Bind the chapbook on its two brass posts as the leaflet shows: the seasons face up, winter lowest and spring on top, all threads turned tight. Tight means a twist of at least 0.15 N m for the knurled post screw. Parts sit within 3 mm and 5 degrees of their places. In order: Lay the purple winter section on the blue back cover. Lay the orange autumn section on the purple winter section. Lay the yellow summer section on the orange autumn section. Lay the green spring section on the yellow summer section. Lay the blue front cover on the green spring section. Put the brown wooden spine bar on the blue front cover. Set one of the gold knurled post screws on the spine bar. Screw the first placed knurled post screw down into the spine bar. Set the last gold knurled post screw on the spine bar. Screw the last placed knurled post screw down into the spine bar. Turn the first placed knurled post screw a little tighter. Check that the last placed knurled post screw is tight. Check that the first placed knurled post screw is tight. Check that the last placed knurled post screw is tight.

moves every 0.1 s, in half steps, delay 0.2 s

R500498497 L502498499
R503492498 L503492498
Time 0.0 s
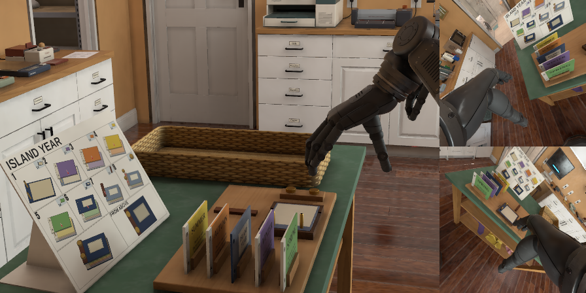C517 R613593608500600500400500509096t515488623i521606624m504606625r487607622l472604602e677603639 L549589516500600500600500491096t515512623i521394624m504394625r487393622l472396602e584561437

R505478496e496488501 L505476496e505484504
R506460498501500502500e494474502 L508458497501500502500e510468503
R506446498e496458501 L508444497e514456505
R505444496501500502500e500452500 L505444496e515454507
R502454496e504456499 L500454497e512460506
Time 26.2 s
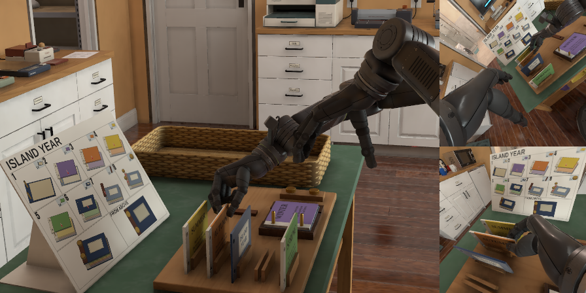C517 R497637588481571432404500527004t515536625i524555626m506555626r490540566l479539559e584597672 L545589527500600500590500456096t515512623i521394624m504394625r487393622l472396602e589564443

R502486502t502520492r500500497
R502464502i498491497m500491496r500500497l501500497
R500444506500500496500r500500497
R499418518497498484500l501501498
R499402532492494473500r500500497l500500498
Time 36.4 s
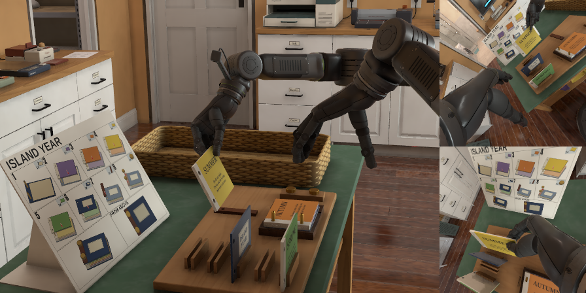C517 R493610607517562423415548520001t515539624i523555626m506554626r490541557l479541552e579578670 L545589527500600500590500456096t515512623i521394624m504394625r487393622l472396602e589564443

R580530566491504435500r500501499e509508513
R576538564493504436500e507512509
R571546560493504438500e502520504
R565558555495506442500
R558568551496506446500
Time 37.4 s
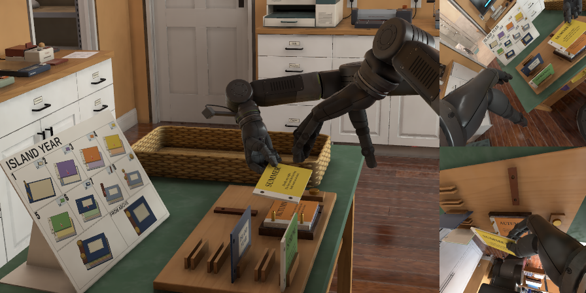C517 R526630634548513413496599513001t515539624i523555626m506554625r490542556l478542551e583588674 L545589527500600500590500456096t515512623i521394624m504394625r487393622l472396602e589564443

hold
R502500500500498500500
hold
hold
hold
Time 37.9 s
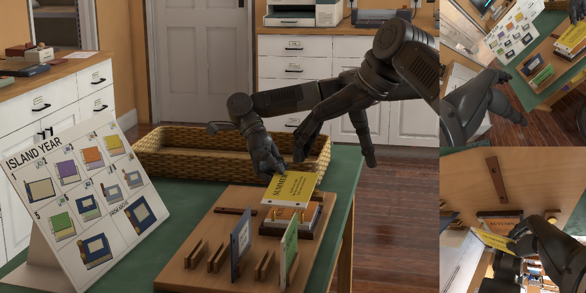C517 R530635638548508413507599513001t515539624i523555626m506554625r490542556l478542551e583591672 L545589527500600500590500456096t515512623i521394624m504394625r487393622l472396602e589564443

R504502502500498502500
R504506500498496502500
R504512500498492502500
R504514500498492502500
R504516500
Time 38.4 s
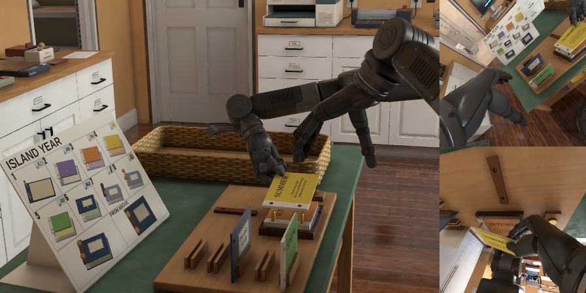C517 R530636637550507414506599512001t515539624i523555626m506554625r490542556l478542551e582592672 L545589527500600500590500456096t515512623i521394624m504394625r487393622l472396602e589564443

R502516500
R502514500
R502514500
R502512500
R502510500
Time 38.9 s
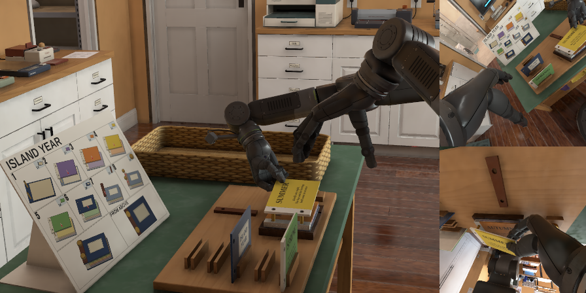C517 R530641637553508415505599512001t515539624i523555626m506554626r490542556l478542551e581594669 L545589527500600500590500456096t515512623i521394624m504394625r487393622l472396602e589564443

hold
hold
R502498500500500502500
hold
hold
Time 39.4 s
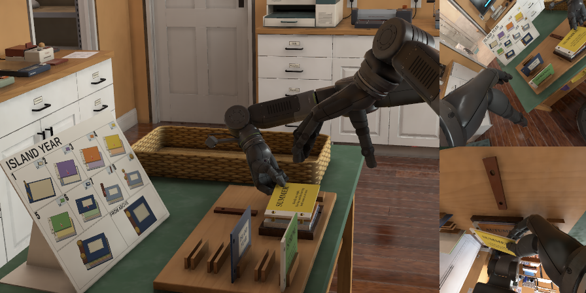C517 R530643637552508415505599512001t515539624i523555626m506554626r490542556l478542551e580595668 L545589527500600500590500456096t515512623i521394624m504394625r487393622l472396602e589564443

hold
R502498500504500502500t501511497i499495498m500495498
R502496498508500505500t500501500i500499500m500499500
R502494498515500511500t500499500i500501500m500501500
R504494498521500514500t500499500i500502500m500502500e521472538
R504494498525500516500t500498499i500502499m500502499
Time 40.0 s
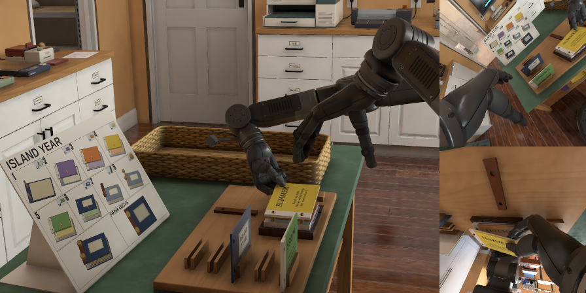C517 R530643637552511416503599515002t515538625i523555626m507554626r490542556l478542551e581594670 L545589527500600500590500456096t515512623i521394624m504394625r487393622l472396602e589564443

R504492498528500518500t500498500i500503500m500503500
R502494500525500516500t500492500i500508500m499509500r500500503l500499502
R500494504523502516500i500508500m499509500r500499504l501497503
R497496508521502512500r500497504l501498505
R495498510517500511500m500502500r500499505l500499503
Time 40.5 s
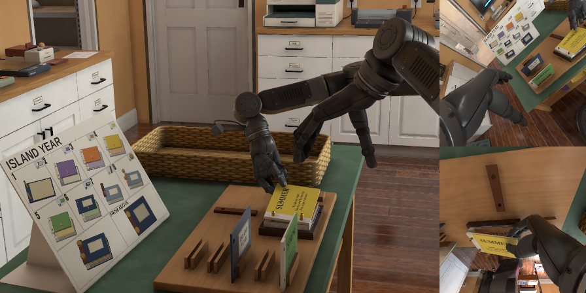C517 R531643637550535421490593535011t515534625i523560626m507560626r490542557l478541552e587588678 L545589527500600500590500456096t515512623i521394624m504394625r487393622l472396602e589564443

R493500513515500509500l500500502
R493500517513500509500r500500504l500500502
R491494517511500507500r500500502l501499502
R491486517506500505500r500500502l501500502
R493466511504500506500m500499499r500500502
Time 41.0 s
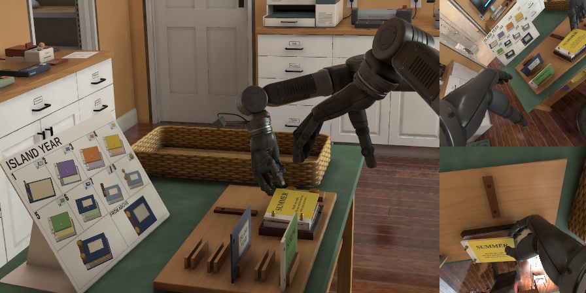C517 R529644640545551427482586549023t515528625i523566625m506566626r490541563l478539557e588584681 L545589527500600500590500456096t515512623i521394624m504394625r487393622l472396602e589564443

R498448500502498506500l500500501
R504442474499494518500l500500501
R510450447498492530500e526474528
R515462418500488544500
R520472402498486554500
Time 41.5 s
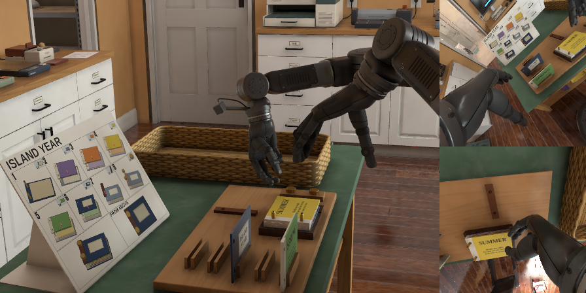C517 R527636641542557429475582551022t515528625i523566625m506565625r490540566l479539559e590580683 L545589527500600500590500456096t515512623i521394624m504394625r487393622l472396602e589564443

R521476392497484560500
R521478394497484560500
R521480392497484560500
R521486394497484558500e498508498
R521494394497484558500e487516489
